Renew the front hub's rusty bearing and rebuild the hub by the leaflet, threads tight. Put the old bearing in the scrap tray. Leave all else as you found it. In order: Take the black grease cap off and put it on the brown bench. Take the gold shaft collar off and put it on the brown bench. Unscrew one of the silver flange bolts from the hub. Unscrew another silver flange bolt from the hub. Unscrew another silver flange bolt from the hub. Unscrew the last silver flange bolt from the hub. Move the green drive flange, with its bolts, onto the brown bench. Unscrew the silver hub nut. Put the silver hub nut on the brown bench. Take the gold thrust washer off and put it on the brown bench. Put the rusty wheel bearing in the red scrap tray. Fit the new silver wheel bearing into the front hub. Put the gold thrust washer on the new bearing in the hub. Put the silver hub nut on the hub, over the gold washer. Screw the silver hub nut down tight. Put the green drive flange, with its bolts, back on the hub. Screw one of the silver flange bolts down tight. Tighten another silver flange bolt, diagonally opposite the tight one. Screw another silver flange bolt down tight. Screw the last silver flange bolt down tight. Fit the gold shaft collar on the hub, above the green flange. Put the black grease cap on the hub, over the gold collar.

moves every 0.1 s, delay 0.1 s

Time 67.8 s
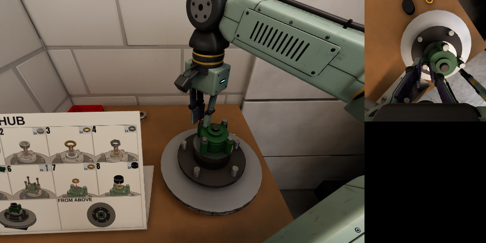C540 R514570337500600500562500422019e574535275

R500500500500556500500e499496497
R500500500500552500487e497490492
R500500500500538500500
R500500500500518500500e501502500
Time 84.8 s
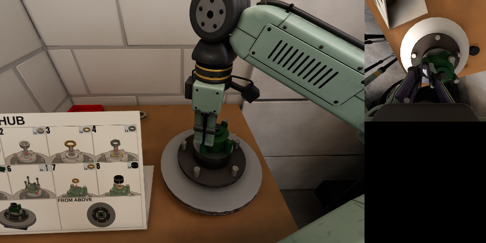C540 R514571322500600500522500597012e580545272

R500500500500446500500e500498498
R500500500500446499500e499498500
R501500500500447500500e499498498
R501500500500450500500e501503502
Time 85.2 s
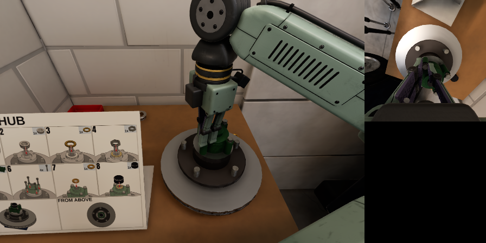C540 R514571322500600500449500586012e580545272

R501500500500468500500
hold
hold
hold
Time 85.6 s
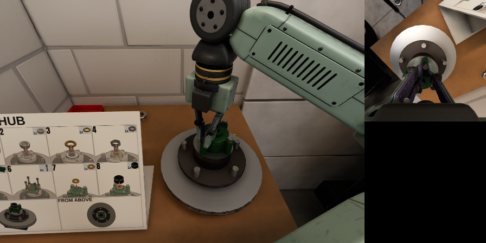C540 R514571322500600500415500553012e581547273

R500500501500522500510e497484485
R500500501500545500507
R500500500501556500500e494477479
R500500500500558499500e498491492
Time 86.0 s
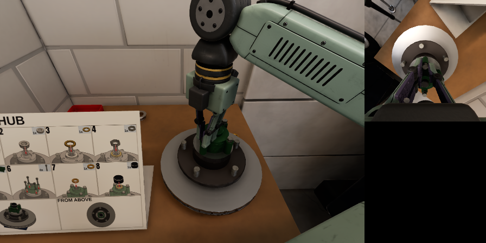C540 R514571322500600500434500575016e579541268

R501500500500557500500e500500500
R500500500500556500500e500500500
R500500500500556500500e500500500
R500500500500555500500e501502502
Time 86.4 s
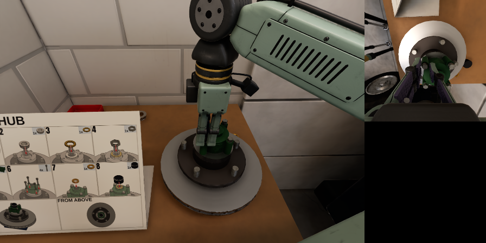C540 R514571322500600500511500599019e579539266

R500500500500556500500e500499499
R500500500500556500500e499498498
R500500500500555500500e500501500
R500500500500555500500e500500500
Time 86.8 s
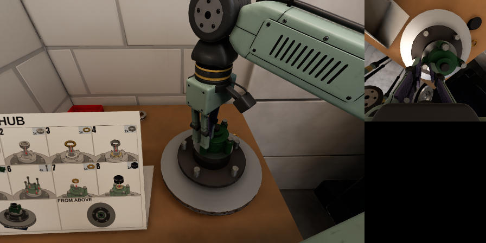C540 R514571322500600500580500560019e579538266

R500500500500556500500e500499499
R500500500500556500500e501500500
R500500500500555501500e501503502
R500500500500553501487e502505503
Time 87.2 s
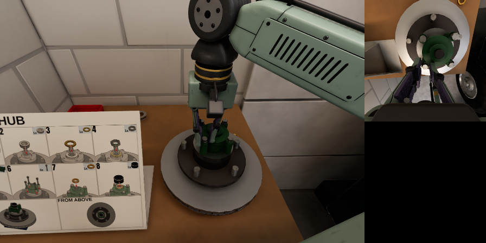C540 R514571322500600500599500484019e579538266

R500500500500539500500e500502502
R500500500500519500500
R500500500500487500500
R500500500500459500500e505522520
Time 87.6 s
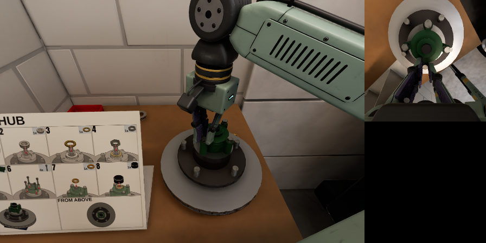C540 R514571322500600500575500434013e579539266

R500500500500445500500e503516515
R500500500500441500500e501504504
R500500500500442500500e500501502
R500500500500442500500e500502502
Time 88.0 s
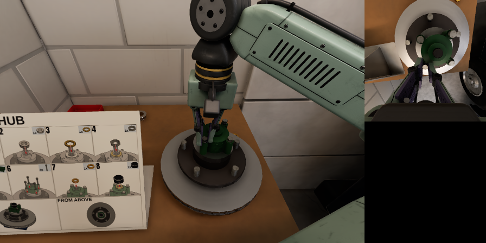C540 R514570322500600500600500497012e580545271

R500500500500443500500e500500500
R500500500500443500500e500498498
R500500500500443500500e500498498
R500500500500442500500e500501501
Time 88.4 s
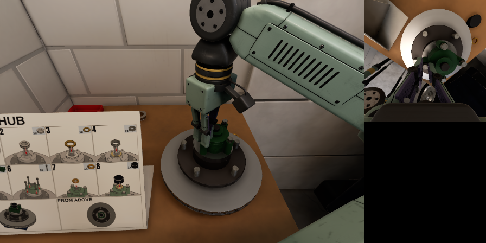C540 R514571322500600500569500572012e580545272

R500500500500442500500e500501501
R501500500500441500500e500499499
R501500500500441500500e500497497
R501500500501443500500e501502501
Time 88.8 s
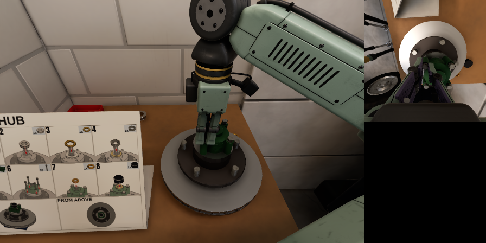C540 R514570322500600500492500600012e580545272

R501500500501442500500e501504502
R501500500500446500500e500502502
R500500500500466500500
Re500500500
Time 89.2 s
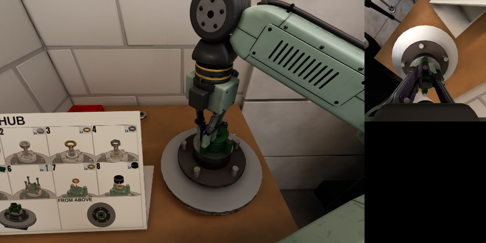C540 R514570322500600500421500562012e581545272

hold
hold
R501500501500521500510
R501500500500542500507e494474476
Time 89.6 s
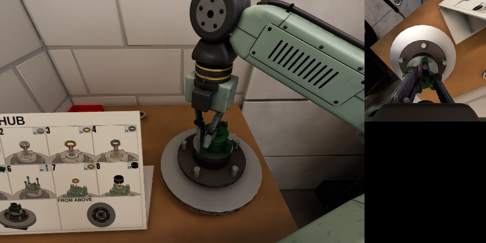C540 R514570322500600500415500553012e581545272

R500500500500552499500e495478480
R500500500500552499500e498493494
R500500500500552500500e500501500
R500500500500552500500e502503501
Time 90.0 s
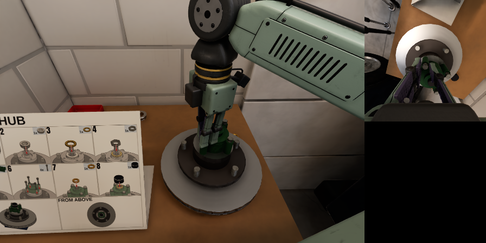C540 R514571322500600500467500594019e579538266

R500500500500553500500e500499499
R500500500500552500500e501500499
R500500500500553500500e500499498
R500500500500553500500e500500500
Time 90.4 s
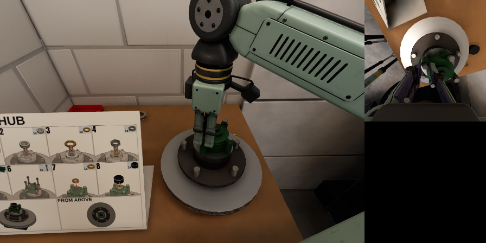C540 R514571322500600500542500591019e579538266

R500500500500554500500e501502501
R500500500500552500500e501501501
R500500500500553500500e501502501
R500500500500552500500e499499499
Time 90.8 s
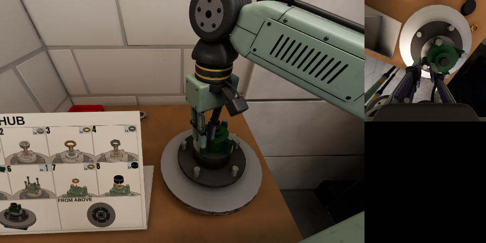C540 R514571322500600500593500536019e579539266

R500500500500553500500e500500500
R500500500500554500500e500499499
R500500500500552500500e500500500
R500500500500550500488e501503502
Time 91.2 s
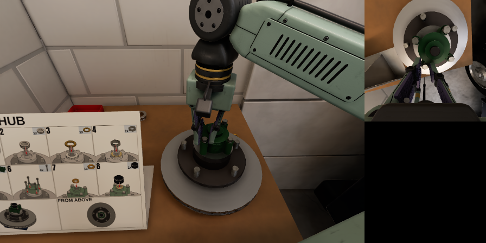C540 R514571322500600500592500462019e579538266

R500500500500537500500e501502501
R500500500500519500500
R500500500500488500500
R499500500500461500500e505520519
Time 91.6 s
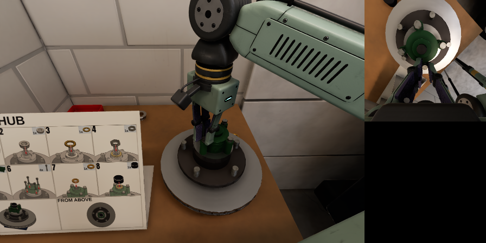C540 R514571322500600500560500420013e579538266

R499500501500447500500e504518517
R499500500500445500500e502508507
R499500500500445501500e500501500
R499500500500445501500e500500500
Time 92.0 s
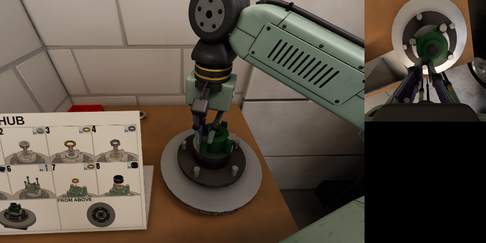C540 R514570322501600500596500472012e580544272

R499500500500445500500e500499500
R499500500500445500500e500502503
R499500500500444500500e500501501
R500500500500444500500e500502501
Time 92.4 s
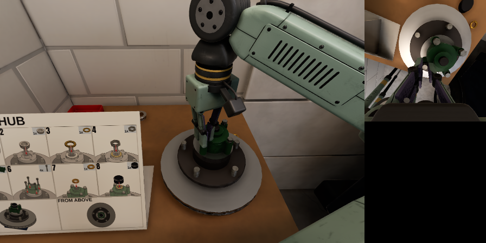C540 R514571322500600500588500548012e580545272

R500500499500444500500e500500500
R500500499500445500500e500499499
R500500499500446500500e499496497
R500500499500446500500e499499499
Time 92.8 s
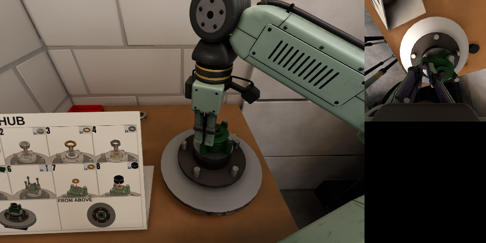C540 R514571322500600500526500597012e581545272

R500500499500446500500e500499498
R500500499500446500500e500501501
R501500499500445500500e500501501
R501500500500448500500e500501501
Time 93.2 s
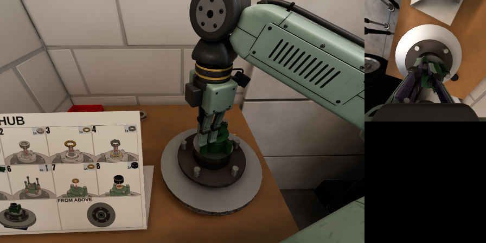C540 R514570322500600500450500587012e580545271

R501500500500469500500
R501500500500488499500
Re500498499
hold
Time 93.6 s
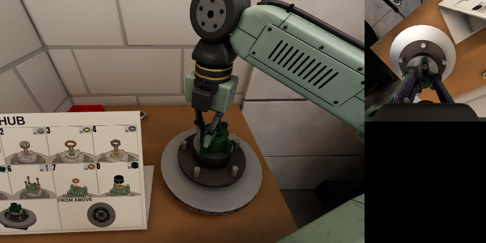C540 R514570322500600500415500552012e581546273

R501500500500501500500
R501500500500505500510
R501500500500522500507e497487487
R501500500500541500500
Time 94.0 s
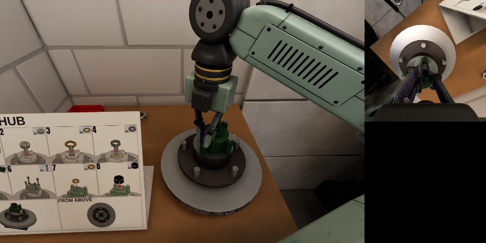C540 R514571322500600500416500554012e580545272

R500499500500551500500e495482484
R500499500500552500500e498494495
R500500500500553500500e501501501
R500500500500552500500e501501501
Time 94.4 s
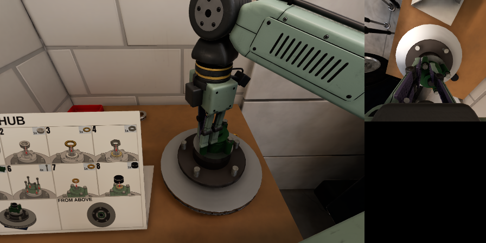C540 R514570322500600500467500595019e579538266

R500500500500554500500e501502501
R500501500500553500500e499499498
R500500500500553500500e500500499
R500499500500553500500e500499500
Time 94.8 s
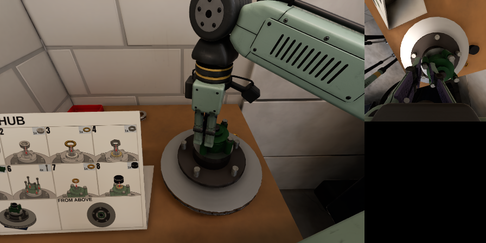C540 R514570322500600500542500591019e579538266

R500500500500553500500e500500501
R500501500500552500500e500501501
R500500500500553500500e500501500
R500500500500553500500e501502502
